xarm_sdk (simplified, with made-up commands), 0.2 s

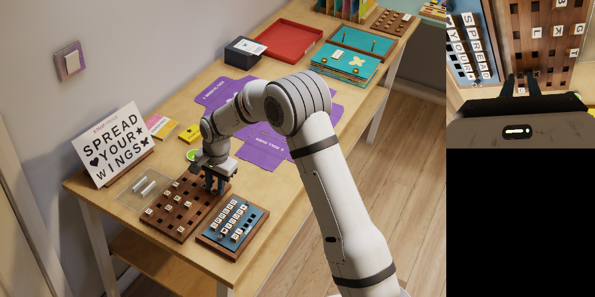R 564 -256 45, 1 0 -100, 100 0 1, 27. Base. Camera 99 466 993, 38 -63 -68, -84 -54 2
arm.set_servo_cartesian([563.5, -256.2, 45.3, 179.6, -0.2, 89.9])
arm.set_gripper_position(206)
base.move(0.0, 0.0, 0.0)

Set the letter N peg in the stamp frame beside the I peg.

arm.set_servo_cartesian([562.7, -257.2, 34.1, 179.6, -0.2, 89.9])
base.move(0.2, 0.0, 0.0)
